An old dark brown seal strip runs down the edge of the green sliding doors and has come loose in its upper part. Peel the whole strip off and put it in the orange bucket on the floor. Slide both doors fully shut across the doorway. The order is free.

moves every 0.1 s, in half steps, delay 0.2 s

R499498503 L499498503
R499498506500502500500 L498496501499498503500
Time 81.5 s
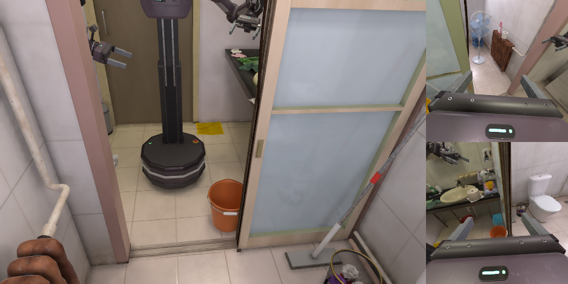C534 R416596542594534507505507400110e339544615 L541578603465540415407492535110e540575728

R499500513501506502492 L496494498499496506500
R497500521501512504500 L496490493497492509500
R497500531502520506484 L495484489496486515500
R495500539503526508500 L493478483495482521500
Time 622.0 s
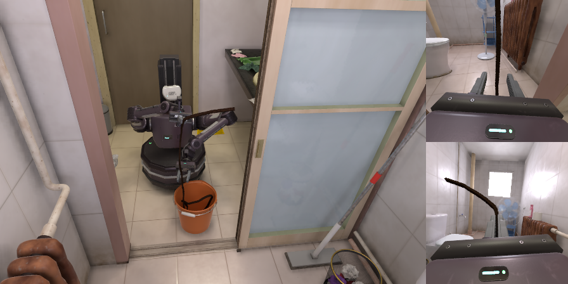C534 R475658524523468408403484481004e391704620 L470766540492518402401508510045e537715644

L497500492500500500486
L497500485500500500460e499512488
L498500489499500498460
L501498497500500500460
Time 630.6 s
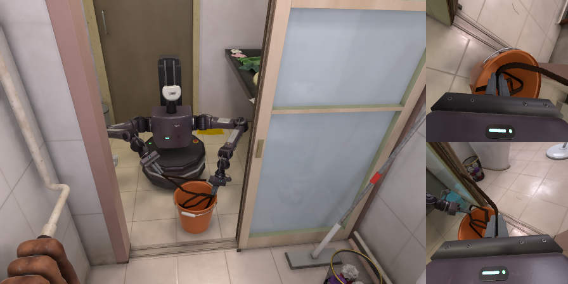C534 R439763551567558454434519427004e331740621 L515818564471585457421453460004e561740662

hold
hold
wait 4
R503508501500496507500 L502498506507490500500
R507520503497492514500 L503498512513480501500
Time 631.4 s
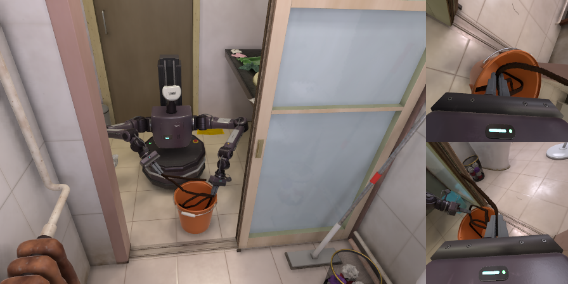C534 R439763551567558454434519427004e331740621 L515818564471585457421453460004e561740662

R509522503496490515500 L503498512516476502500
R508522504496492515500 L503498512517474500500
R508524504496492515500 L505498514517474500500
R508522502496490515500 L505498514516474502500
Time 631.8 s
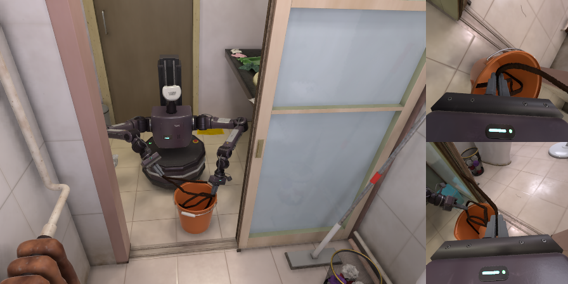C534 R441767551564563457437512424004e334739619 L515818566476589461429457445004e560738660

R508522502497490517500 L505498514516474502500
R508524504497490517500 L502498513516474502500
R508524504496490515500 L503496512514474500500
R509522503497490514500 L505496514514474500500
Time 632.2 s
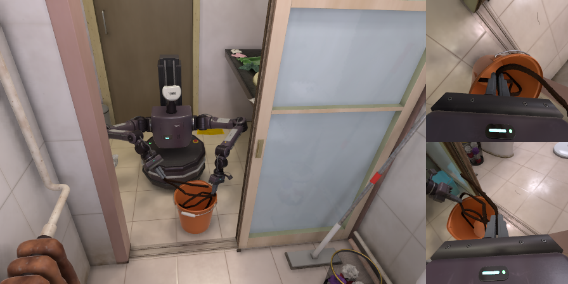C534 R443772552559570459441503419004e339737616 L516817569482593468441464428004e559737658

R509522503497490514500 L505496514514474500500
R508522504497488514500 L505498514514472500500e485484481
R507522503497488514500 L502498513514472500500e484484480
R507522503498490516500 L502496513513474498500e487494480
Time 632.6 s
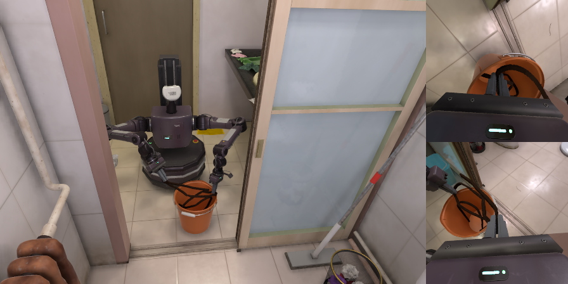C534 R445778552555575462448495415004e343736613 L517817572488596475458472414004e556735655

R508522502498490516500 L503498515513474498500e487496480
R508522504497488514500 L503498515513472498500
R508522504497488514500 L502496513513472498500
R508522504497488514500 L502498513513474498500
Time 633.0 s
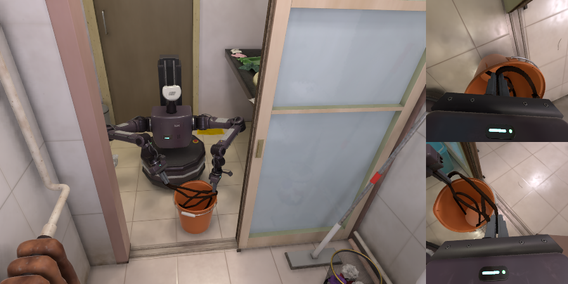C534 R447783553549580466456489411004e348734611 L518817575493598483476481405004e554733652

R508522504499488513500 L505498514513472498500
R507520503499488513500 L503496512513474498500
R504512502 L501496509509484499500
R501502502499498503500
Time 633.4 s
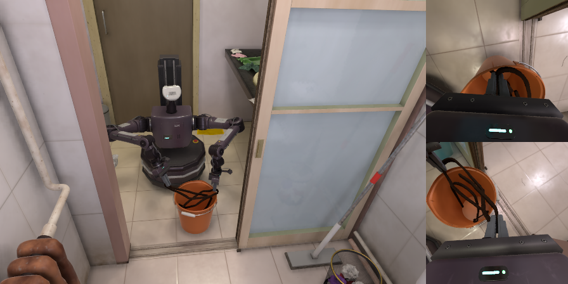C534 R449788553544585469465484408004e353733609 L518817577497600491496491400004e551733648

hold
hold
hold
hold
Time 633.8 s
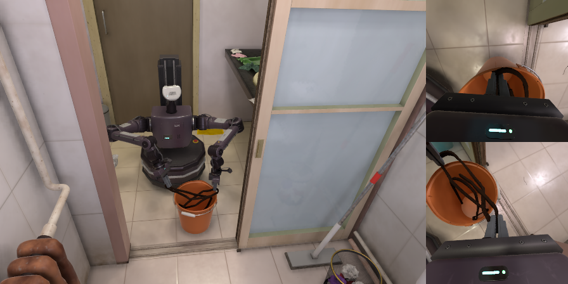C534 R449789553542586470467483407004e354733608 L519816578498600494501494400004e551732648

hold
hold
hold
hold
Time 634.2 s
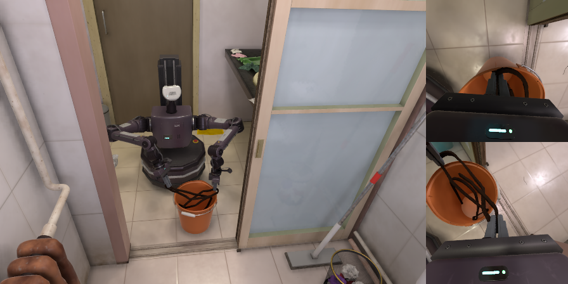C534 R449789553542586470467483407004e354733608 L519816578498600494500494400004e551732648

hold
hold
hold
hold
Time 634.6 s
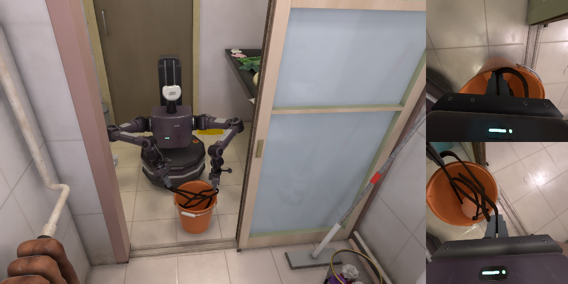C534 R449789553542586470467483407004e354733608 L519816578498600494500494400004e551732648

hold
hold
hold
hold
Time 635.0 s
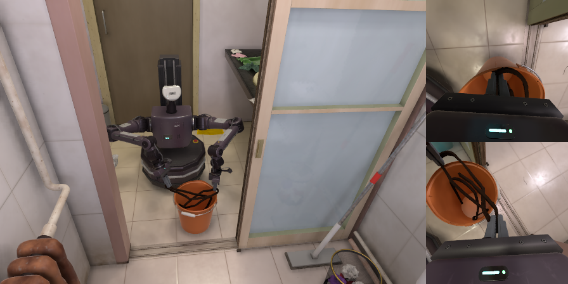C534 R449789553542586470467483407004e354733608 L519816578498600494500494400004e551732648

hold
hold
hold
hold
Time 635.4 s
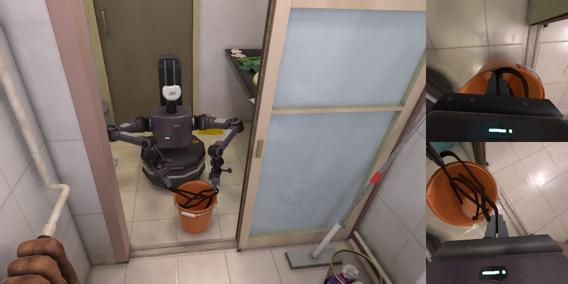C534 R449789553542586470467483407004e354733608 L519816578498600494500494400004e551732648

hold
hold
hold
R504510507506506506500 L493500504502494499500
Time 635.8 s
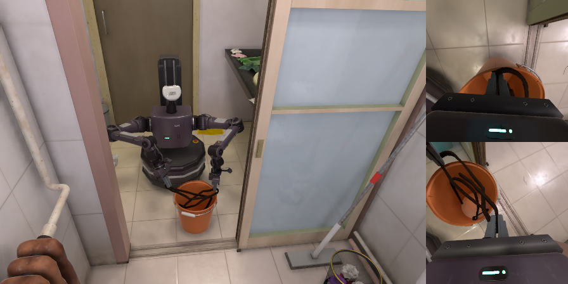C534 R449789553542586470467483407004e354733608 L519816578498600494500494400004e551732648

R509520513511516512500 L487502509506490498500e487490487
R514522517513520515500 L483502511508490497500e482484483
R511520517515520514500e555484489 L485500510506488498500e483486485
R511522517515520514500e554480495 L485502510506488498500
